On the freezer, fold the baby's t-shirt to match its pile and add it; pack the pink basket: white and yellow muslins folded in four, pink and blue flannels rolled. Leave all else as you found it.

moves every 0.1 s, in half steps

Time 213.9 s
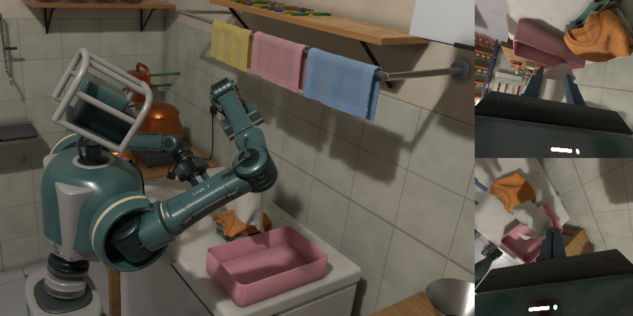C522 R525628583548582531584446511001e519607499 L492683613564557449562501579041e385662660

hold
hold
hold
hold
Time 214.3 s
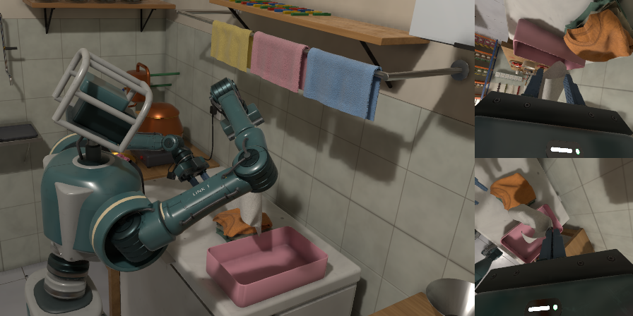C522 R525628583548582531584446512001e519607499 L492683613564557449562501579041e385662660

hold
hold
hold
hold
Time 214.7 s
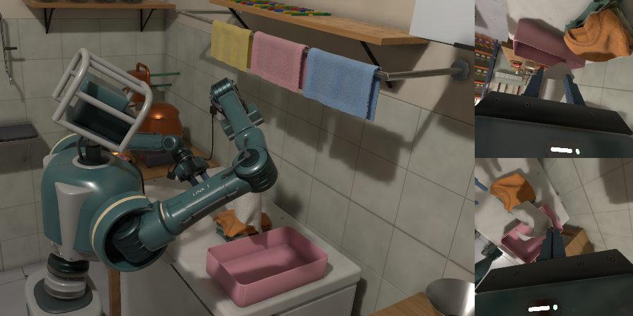C522 R525628583548582531584446512001e519607499 L492683613564557449562501579041e385662660

hold
hold
hold
hold
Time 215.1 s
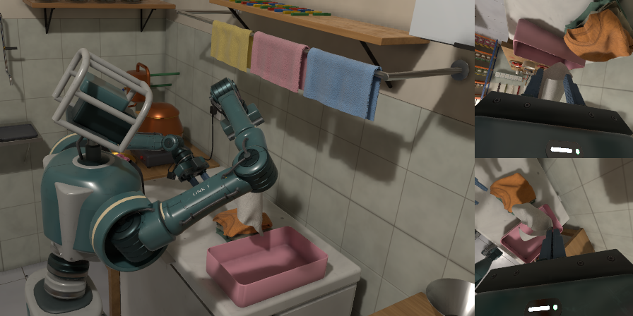C522 R525628583548582531584446512001e519607499 L492683613564557449562501579041e385662660

hold
hold
hold
hold
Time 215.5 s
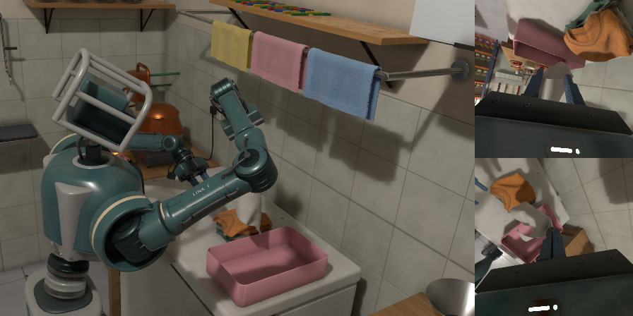C522 R525628583548582531584446512001e519607499 L492683613564557449562501579041e385662660

hold
hold
hold
hold
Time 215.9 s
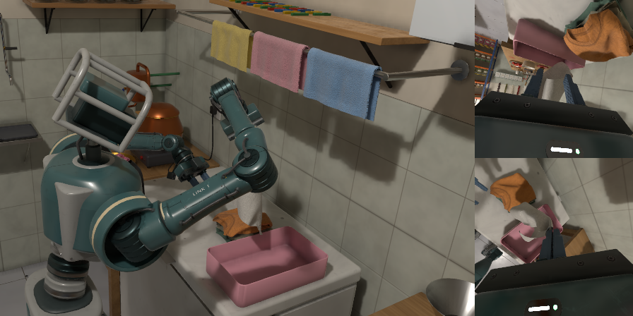C522 R525628583548582531584446512001e519607499 L492683613564557449562501579041e385662660

hold
hold
hold
hold
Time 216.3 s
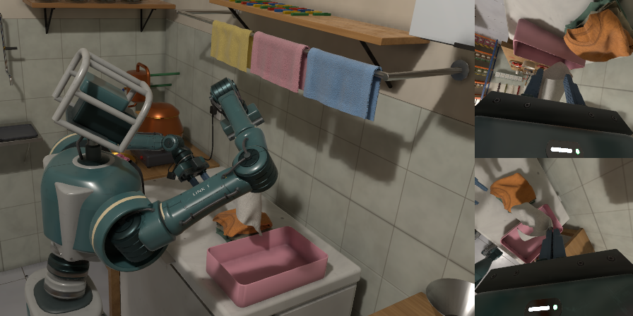C522 R525628583548582531584446512001e519607499 L492683613564557449562501579041e385662660

hold
hold
hold
hold
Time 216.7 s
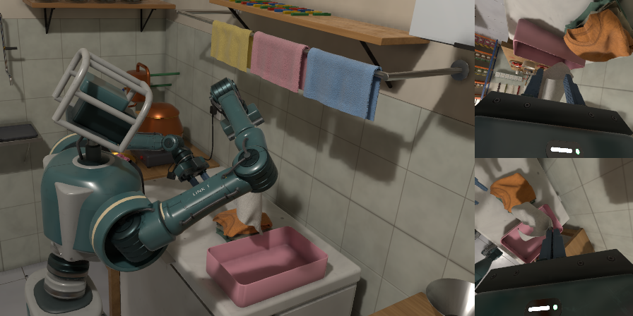C522 R525628583548582531584446512001e519607499 L492683613564557449562501579041e385662660

hold
hold
hold
hold
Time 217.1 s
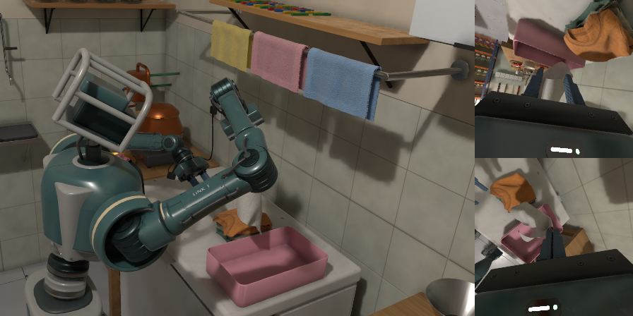C522 R525628583548582531584446512001e519607499 L492683613564557449562501579041e385662660

hold
hold
hold
hold
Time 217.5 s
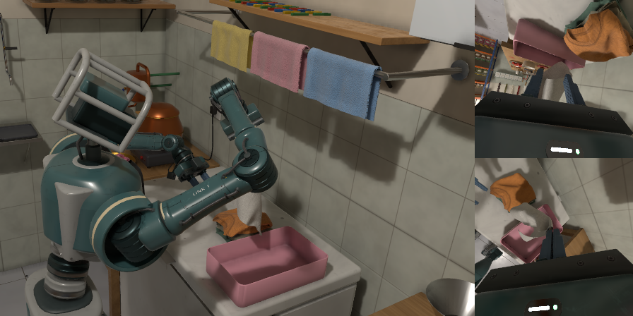C522 R525628583548582531584446512001e519607499 L492683613564557449562501579041e385662660

hold
hold
hold
hold
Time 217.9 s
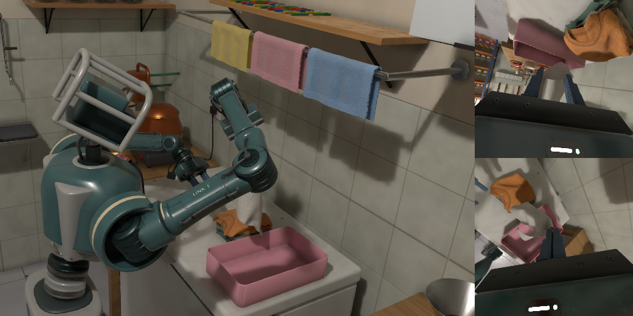C522 R525628583548582531584446512001e519607499 L492683613564557449562501579041e385662660

hold
hold
hold
hold
L504498480498494493500
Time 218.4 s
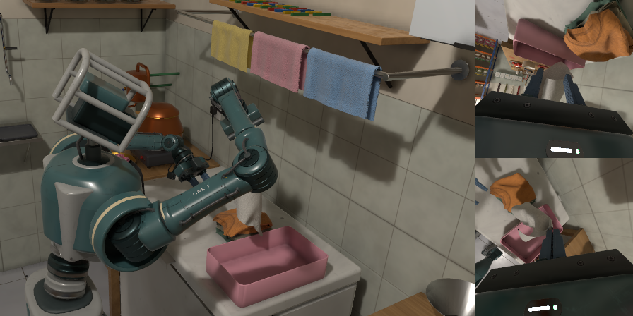C522 R525628583548582531584446512001e519607499 L492683612565556449561500579041e385662660

L506498458493490486497
L507498451490488484500
L507496451488488483500
L507496451488488483500
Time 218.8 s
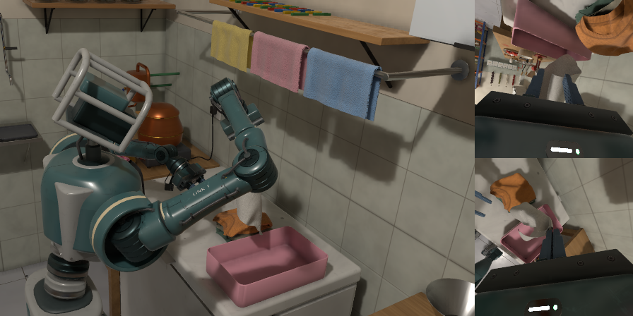C522 R525628583548582531584446512001e519607499 L494682602576544452554499584038e384664659

L508496452490488484500
L521496455490490487500
L536496457493492489500
L542498459495494491500
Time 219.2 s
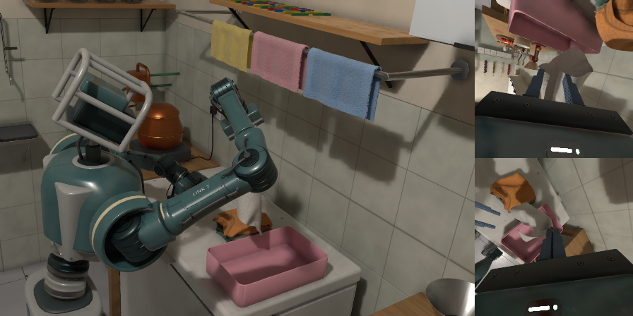C522 R525628583548582531584446512001e519607499 L499681591583533455548500588038e390672658

L542498462495494491500
L542498462495494491500
L539498462496494492500
L523498478497496495500
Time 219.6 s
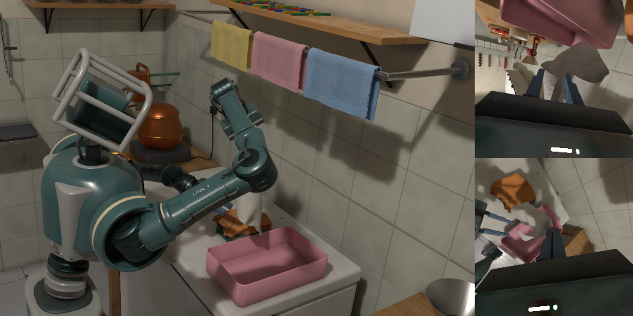C522 R525628583548582531584446512001e519607499 L508681583586526457545500589038e402684652

L508500494
hold
hold
R500500500
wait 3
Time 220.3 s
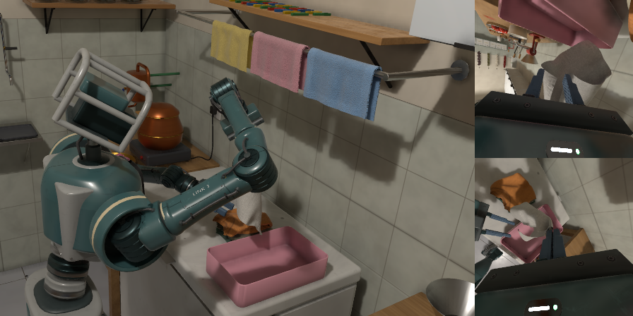C522 R525628583548582531584446512001e519607499 L508681583587526457544500590038e403686651

L511496493
L523492488
L528490484e539500493
L528490484e538498492
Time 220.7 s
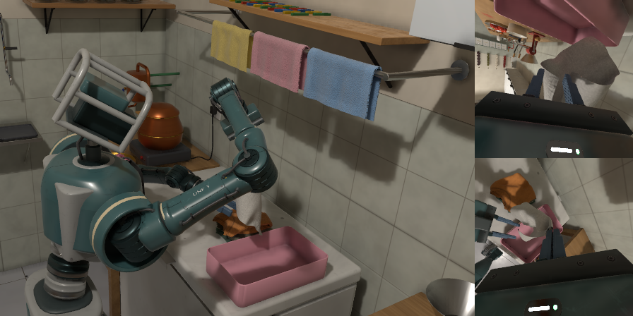C522 R525628583548582531584446512001e519607499 L512680581587526457544500590038e409686650

L527490486
L526490488
L515494491
hold
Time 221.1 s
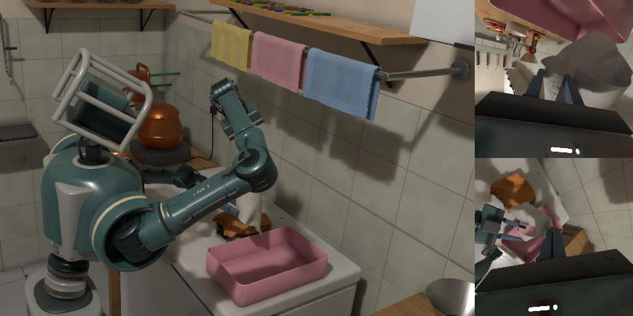C522 R525628583548582531584446512001e519607499 L517678578587526457544500590038e415686648

hold
L500500500500500500494
L500500500
hold
hold
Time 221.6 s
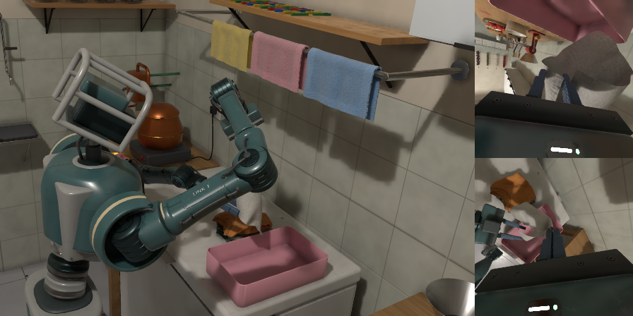C522 R525628583548582531584446512001e519607499 L517678578587526457544500590032e415686648

L500500500500500500492
hold
hold
hold
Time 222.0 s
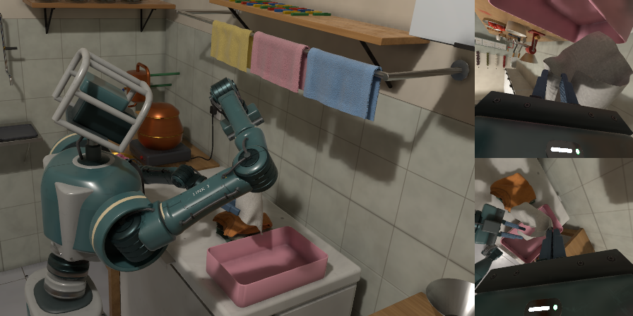C522 R525628583548582531584446512001e519607499 L517678578587526457544500590024e415686648

L500500500500500500494
hold
L498500499
hold
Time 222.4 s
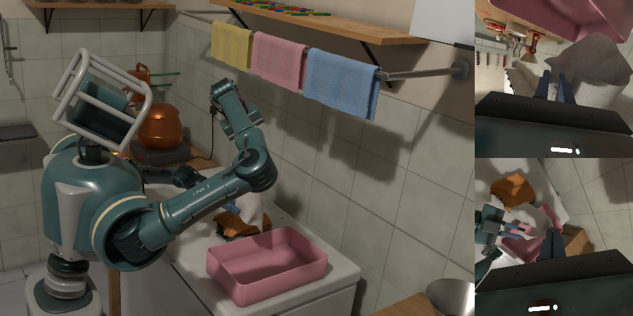C522 R525628583548582531584446512001e519607499 L517678578587526457544500590018e415686648

hold
L500500500500500500494
hold
hold
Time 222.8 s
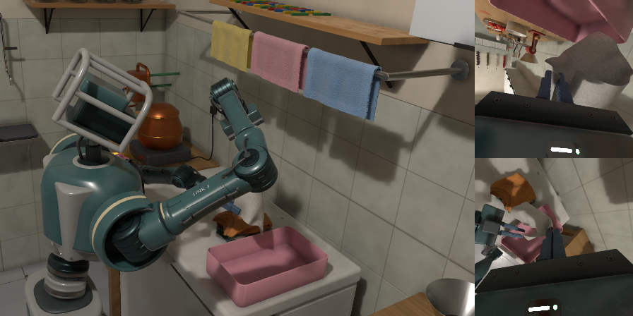C522 R525628583548582531584446512001e519607499 L517678578587526457544500590012e415686648

hold
L500500500500500500496
hold
hold
hold
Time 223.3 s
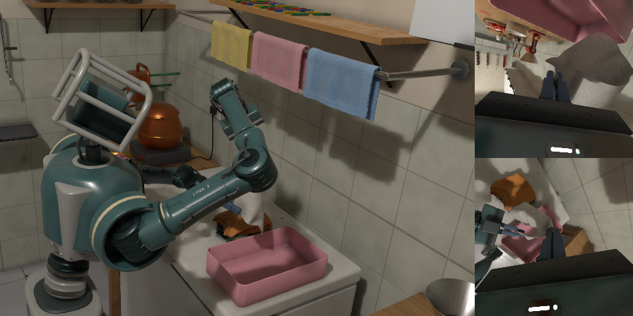C522 R525628583548582531584446512001e519607499 L517678578587526457544500590006e415686648

L500500500500500500495
hold
hold
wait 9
R507502498502506504500 L497496495502492507500
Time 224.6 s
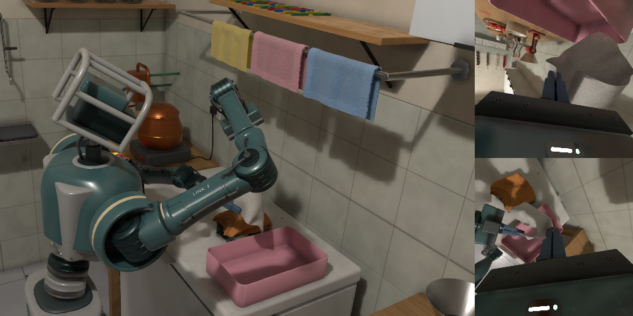C522 R525628583548582531584446512001e519607499 L517678578587526457544500590002e415686648

R514506496504514508500 L492490491504486511500
R519508495504516508500 L490486490504484514500
R518506497504516508500 L492488491503484515500
R515506497504516511500 L492488491503484513500
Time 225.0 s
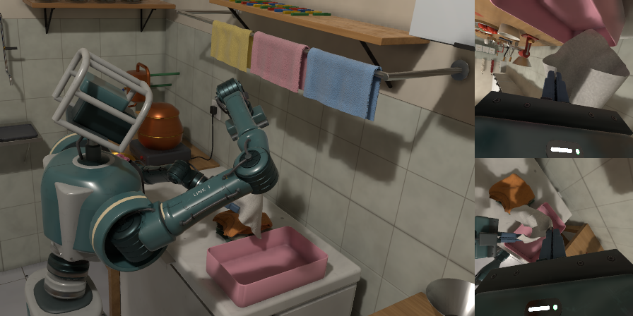C522 R528629583547584528587451502001e519608499 L515676576588534466535501594002e422687645

R515508497504516511500 L492490491503484513500
R517508496504516508500 L493488489503484515500
R517508496504516508500 L495488488503484515500
R518508497505516509500 L495490488504484514500
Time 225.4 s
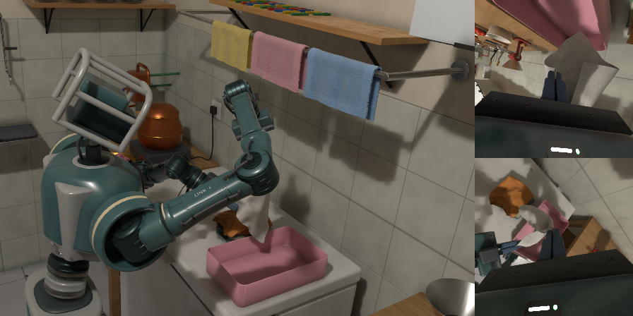C522 R532631582543587525590459489001e520609499 L514673574587545479522503597002e431684641

R518508497504516511500 L493490489504484514500
R515510497502516510500 L495490491504484514500
R515510497504516508500 L496490489503484515500
R517510498505516509500 L496488489503482515500
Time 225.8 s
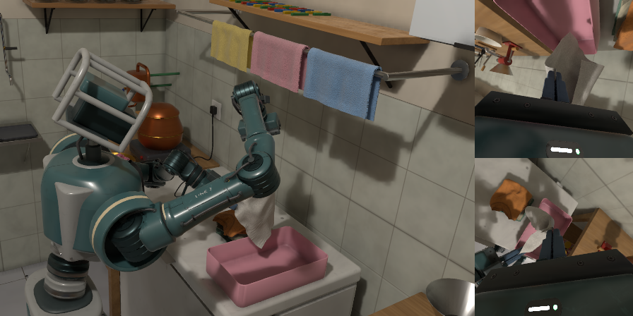C522 R535633581539589522591465478001e521611500 L513671572584554489511502599002e442680636

R517510498505514509500 L496488489504484514500
R515510497504514508500 L496490489504484514500
R515510497502516510500 L498490490501484514500
R515510497504516511500 L498490490497486516500e532464480
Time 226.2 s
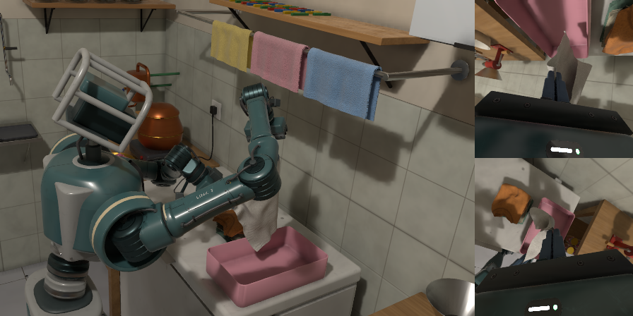C522 R539635580535592520590474465001e522613500 L512668569577564502497500600002e452674629

R517512498505516509500 L499488489493488515500e526454490
R517512498504516508500 L499488489493488515500e522454492
R516512500501518508500 L499490489492488516500e518456494
R514512499499518507500 L499490489490490515500e514456496
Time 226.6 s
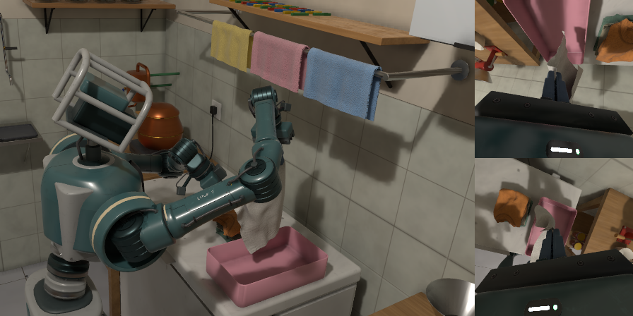C522 R543638580530593518586481453001e522614501 L511666567569572505488505599002e457664626

R514512499499516507500 L500490487490490515500e514456493
R515512497501516508500 L500490487490488515500e513456490
R517514498501518508500 L500490487492488516500e511458493
R516516500501518508500 L500490487492490516500e509456492
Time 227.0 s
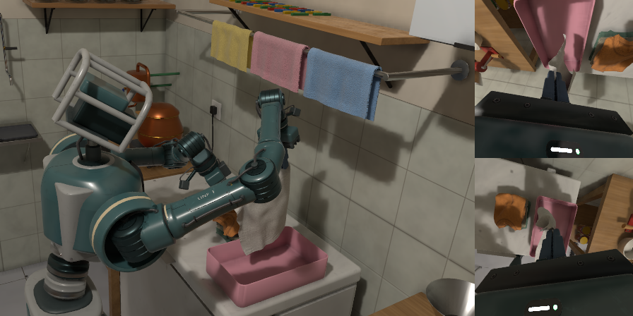C522 R547641580527595515581486442001e522616503 L511664564559580505479510597002e459655625

R516516500501516508500 L501488486490488515500e509456489
R514516499499516507500 L503490487490488515500e509462489
R514516499499518507500e499502507 L503490487490490515500e506462489
R516516500501518508500e500508510 L503490487490490515500e505460488
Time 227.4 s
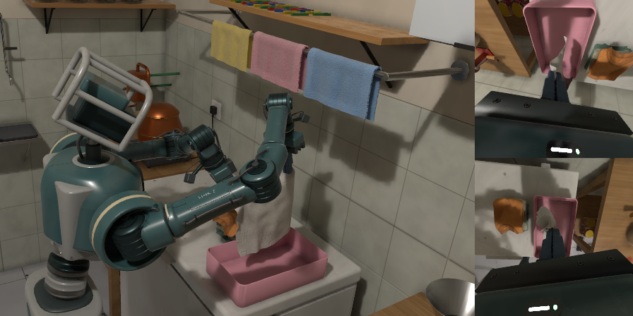C522 R550644580522597511573491432001e523617505 L512661561549587503469513594002e461646623

R516516500501516508500 L504490485490488515500e504458485
R516518500501516508500 L504490485492488516500e503462487
R516518500502518507500 L503490484490488515500e503460484
R514518499501518506500 L504490485490488515500e501462486
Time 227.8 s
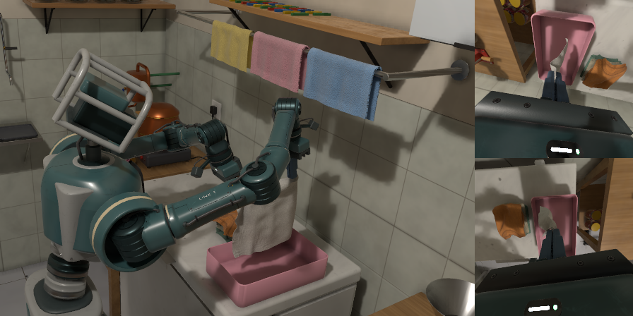C522 R553648579517598509564496423001e523619507 L513659558538593501459516590002e462637620

R513518500499516507500 L504490485490490515500e501468486
R514520501501516508500 L504490485490490515500e501466483
R514520501501516508500 L506492487493490515500e501466480
R510510500 L505494491495492509500e500478487
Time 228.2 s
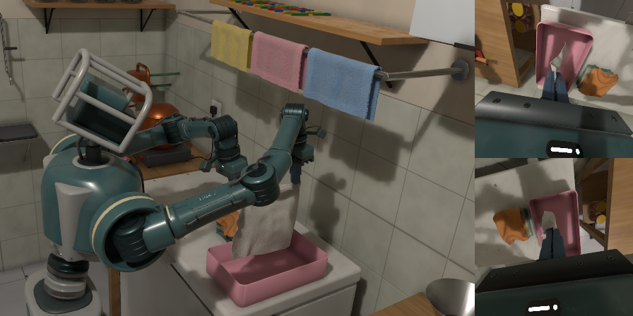C522 R556652580512599507554500416001e523621510 L514657555527596497450516585002e462629616

R503502500500504500500
R500500500
hold
hold
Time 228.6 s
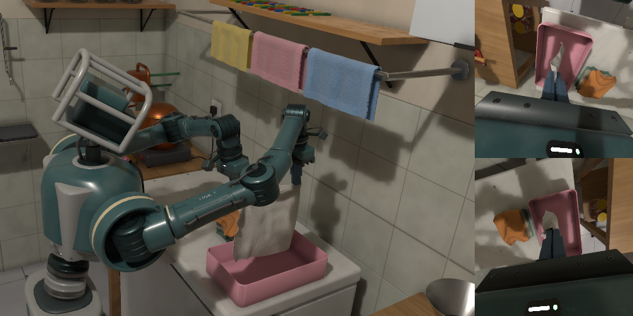C522 R557653579512599507553500415001e523621510 L514657554526597497449516584002e462628616

hold
hold
hold
hold
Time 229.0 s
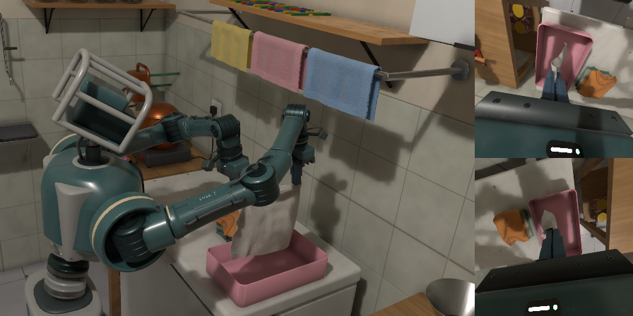C522 R557653579512599507553500415001e523621510 L514657554526597497449516584002e462629616

hold
hold
hold
hold
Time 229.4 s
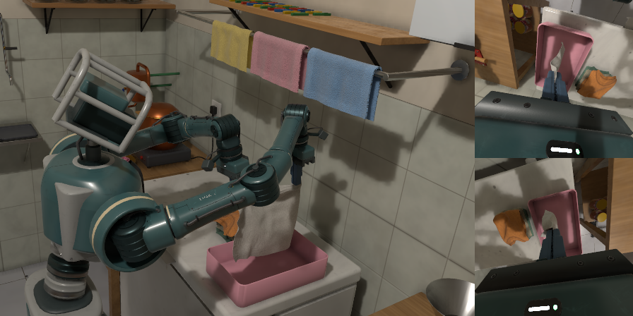C522 R557653579512599507553500415001e523621510 L514657554526597497449516584002e462629616

hold
hold
hold
hold
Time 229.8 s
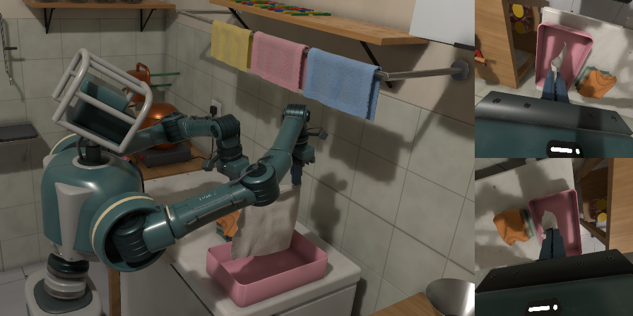C522 R557653579512599507553500415001e523621510 L514657554526597497449516584002e462629616

hold
hold
hold
hold
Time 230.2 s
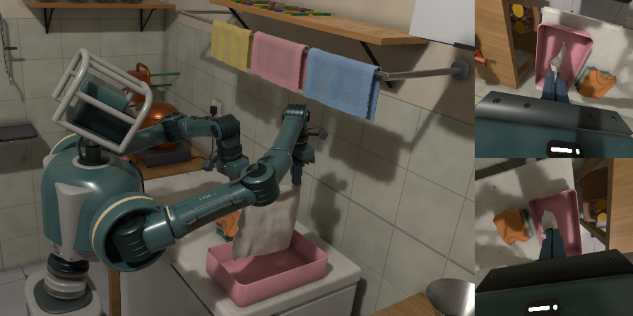C522 R557653579512599507553500415001e523621510 L514657554526597497449516584002e462629616

hold
hold
R500504497506508505500 L499488504504510498500
R499510494512516510500 L500478510508518496500
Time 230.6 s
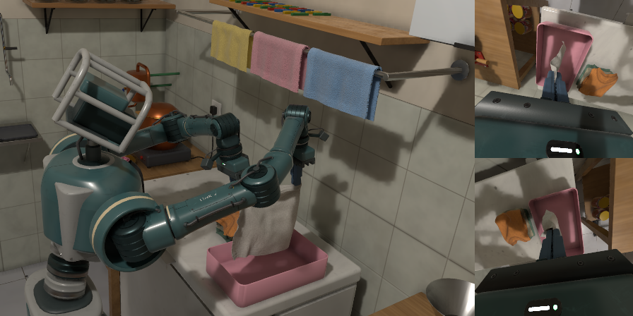C522 R556653579510599509549503413001e523622509 L514655555526596497453515587002e462628616

R499512494514520514500 L501476514511520496500
R499512494514520514500 L500476516511520496500
R498510493514520514500 L500476516511520496500e489472504
R497510495514520514500 L501478514511520496500e485466506
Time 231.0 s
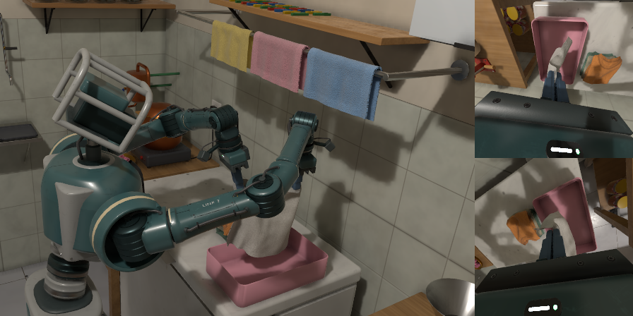C522 R556656578501598519534518408001e526625503 L514650558529596501468509594002e460624617

R497510495513520513500 L501478514511522496500e486470504
R497510495514520511500 L501478514510522498500
R497510495515520513500 L501478514510520498500
R495510493514520514500 L501478514511520496500
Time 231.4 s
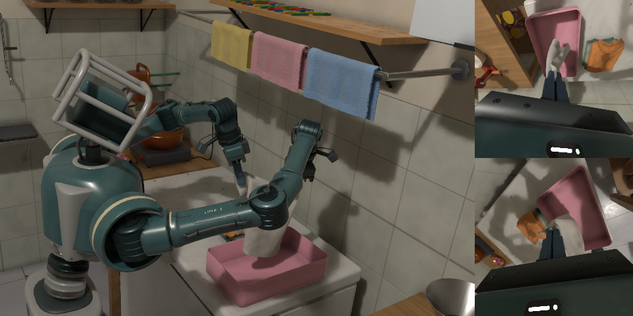C522 R555658576495595530518530406001e528629496 L515645561531595504483502599002e458619617

R495510493514520514500 L503478515511520496500
R495510493513518513500 L503480513511520496500
R497508495513518513500 L503480513511522496500
R495508496514520514500 L503480513511522496500
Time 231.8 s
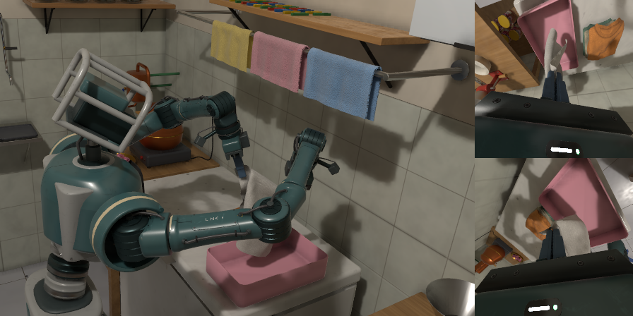C522 R554659575491592539503539408001e530633489 L515641564534594506497495600002e456617618

R494508495515520513500 L503480513511520496500
R495508493514520511500 L503480513511520496500
R495508493513520513500 L503480513511522496500
R495508496513520513500 L503480513509522495500
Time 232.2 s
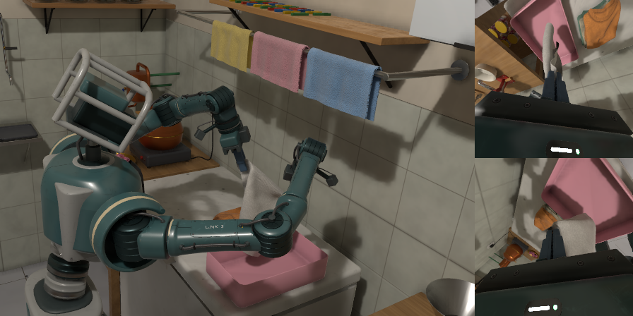C522 R552660574489586550485548414001e530637482 L516638567538592508512486598002e455616619

R495508496513520516500 L503480513509522495500
R494506495512518517500 L504480511511520496500
R494508495509516518500 L504482511511520496500
R495508496508514519500 L504482511511522499500
